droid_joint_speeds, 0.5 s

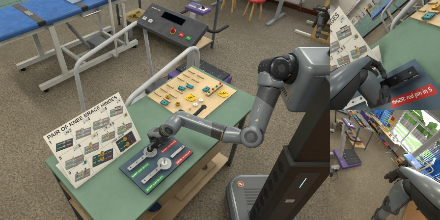R joints 86 79 -53 120 -102 99 -102, 472 -154 476, 0 -1 -100, 94 -34 0, 96, tips 17 -13 122, 29 106 123, 6 107 125, -18 107 121. L joints -41 15 53 97 43 -52 -3, 50 705 53, -4 -4 -100, -55 -83 6, 8, tips 17 -28 109, 25 -60 110, 6 -45 63, -14 -42 56. Torso joints 770. Base. Camera -823 680 1142, 72 -1 -70, -1 -100 0

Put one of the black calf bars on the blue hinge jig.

[0.00, 0.00, 0.00, 0.00, 0.00, 0.00, 0.00, 0.00, 0.000, 0.000, 0.000, 0.000, 0.000, 0.000, 0.000, 0.000, 0.000, 0.000, 0.000, 0.000, 0.00, 0.00, 0.01, -0.03, 0.05, 0.02, -0.03, 1.00, 0.001, -0.002, -0.002, 0.000, 0.000, 0.000, 0.000, 0.000, 0.000, 0.000, 0.000, 0.000, 0.000, 0.000, 0.000, 0.000]
